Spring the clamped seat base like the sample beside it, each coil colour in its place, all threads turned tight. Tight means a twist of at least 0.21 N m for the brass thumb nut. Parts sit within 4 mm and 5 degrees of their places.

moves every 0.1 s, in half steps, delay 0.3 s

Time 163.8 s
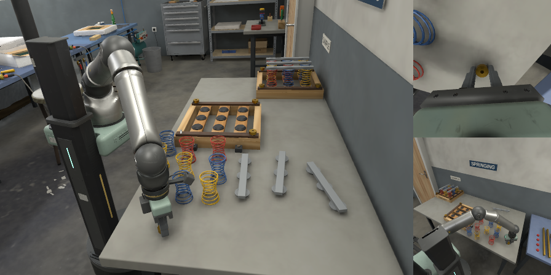C529 R460658405500600501536501407029e432551475

R500486500
R499468504500498500500
R499440520500490500500
R500420540500482500500e492432545
R503410565500468500500
R504416587500456500500
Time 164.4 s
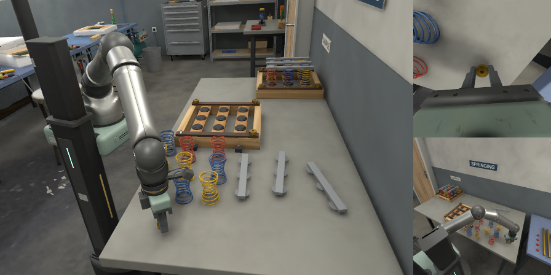C529 R460651406500600500539501408029e430546478

R505434606502444500500
R506456616502434500500
R506478618500428502500
R504492618500426502500
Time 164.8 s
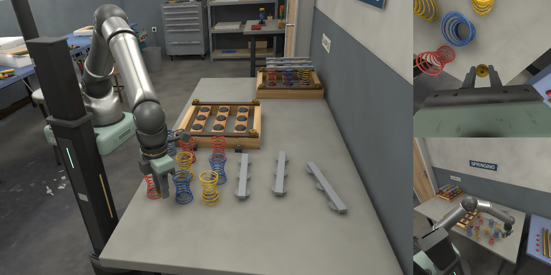C529 R461633424500600500566500425029e425527492

R506500618502428500500
R506500618502428500500
R505500620500428500500
R505500620500428500500
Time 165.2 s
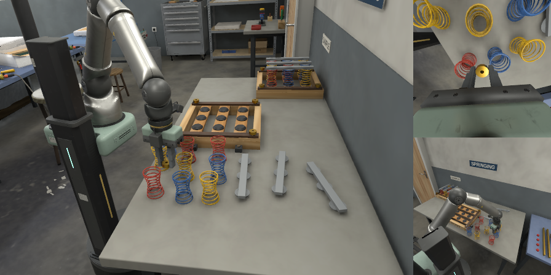C529 R462630450500600500595500470029e419515506

R504500618502428500500
R504500618502430500500
R506500618500430500500
R506500618500428500500
